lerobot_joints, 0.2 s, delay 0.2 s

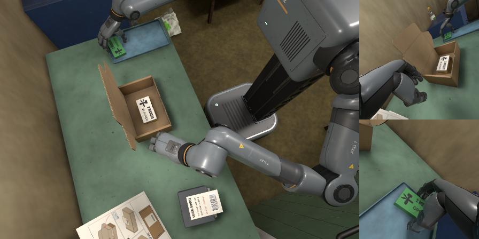R joints 19 47 -14 84 48 -56 2, 642 -408 828, 1 0 -100, 99 16 1, 73, tips 17 1 123, 28 91 125, 6 91 125, -17 92 121. L joints 26 57 -25 117 65 -58 1, 582 161 965, 12 -13 -98, -69 70 -18, 30, tips 17 -24 124, 26 -70 125, 6 -70 125, -15 -70 121. Torso joints 653. Base. Camera 579 294 1657, -10 -28 -96, -93 36 -1
{"right_j1.pos": 19.4, "right_j2.pos": 46.8, "right_j3.pos": -14.3, "right_j4.pos": 83.7, "right_j5.pos": 47.9, "right_j6.pos": -56.1, "right_j7.pos": 2.2, "right_grip.pos": 76, "right_thumb_x.pos": 17.0, "right_thumb_y.pos": 1.4, "right_thumb_z.pos": 123.5, "right_index_x.pos": 27.6, "right_index_y.pos": 90.7, "right_index_z.pos": 124.9, "right_middle_x.pos": 5.6, "right_middle_y.pos": 90.9, "right_middle_z.pos": 124.7, "right_ring_x.pos": -16.6, "right_ring_y.pos": 91.5, "right_ring_z.pos": 121.1, "left_j1.pos": 25.8, "left_j2.pos": 56.8, "left_j3.pos": -25.4, "left_j4.pos": 117.5, "left_j5.pos": 65.0, "left_j6.pos": -57.7, "left_j7.pos": 0.9, "left_grip.pos": 31, "left_thumb_x.pos": 17.2, "left_thumb_y.pos": -23.6, "left_thumb_z.pos": 123.6, "left_index_x.pos": 25.6, "left_index_y.pos": -70.0, "left_index_z.pos": 125.1, "left_middle_x.pos": 5.6, "left_middle_y.pos": -69.9, "left_middle_z.pos": 124.9, "left_ring_x.pos": -14.7, "left_ring_y.pos": -70.2, "left_ring_z.pos": 120.8, "t1.pos": 652.7, "forward.pos": 0.0, "left.pos": 0.0, "turn_left.pos": 0.0}

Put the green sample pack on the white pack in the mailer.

{"right_j1.pos": 19.4, "right_j2.pos": 46.5, "right_j3.pos": -14.6, "right_j4.pos": 83.1, "right_j5.pos": 48.0, "right_j6.pos": -56.0, "right_j7.pos": 1.9, "right_grip.pos": 78, "right_thumb_x.pos": 17.0, "right_thumb_y.pos": 0.4, "right_thumb_z.pos": 123.5, "right_index_x.pos": 27.6, "right_index_y.pos": 94.0, "right_index_z.pos": 124.8, "right_middle_x.pos": 5.6, "right_middle_y.pos": 92.2, "right_middle_z.pos": 124.9, "right_ring_x.pos": -16.6, "right_ring_y.pos": 93.5, "right_ring_z.pos": 121.1, "left_j1.pos": 25.9, "left_j2.pos": 56.7, "left_j3.pos": -25.5, "left_j4.pos": 117.3, "left_j5.pos": 64.9, "left_j6.pos": -57.7, "left_j7.pos": 0.9, "left_grip.pos": 32, "left_thumb_x.pos": 17.2, "left_thumb_y.pos": -23.7, "left_thumb_z.pos": 123.6, "left_index_x.pos": 25.4, "left_index_y.pos": -70.0, "left_index_z.pos": 125.1, "left_middle_x.pos": 5.6, "left_middle_y.pos": -69.9, "left_middle_z.pos": 124.9, "left_ring_x.pos": -14.9, "left_ring_y.pos": -69.8, "left_ring_z.pos": 120.8, "t1.pos": 652.4, "forward.pos": 0.0, "left.pos": 0.0, "turn_left.pos": 0.0}
